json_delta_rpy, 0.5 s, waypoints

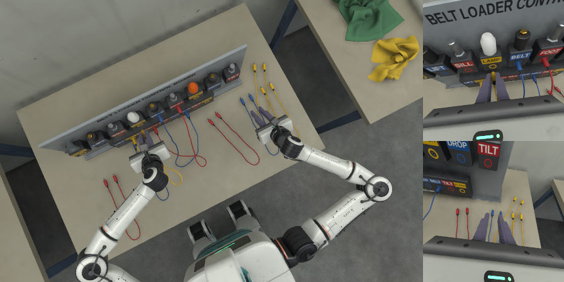R 528 -369 154, 71 0 -71, 0 -100 0, 25. L 638 70 228, 71 -1 -71, -1 -100 0, 12. Base. Camera 389 -86 1284, 10 -6 -99, -46 -89 0

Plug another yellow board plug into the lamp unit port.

{"left": {"position": {"x": 7.2, "y": -0.1, "z": 0.0}, "grip": 0.00}, "base": {"forward": 0.1, "left": 0.0, "turn_left": 0.0}}
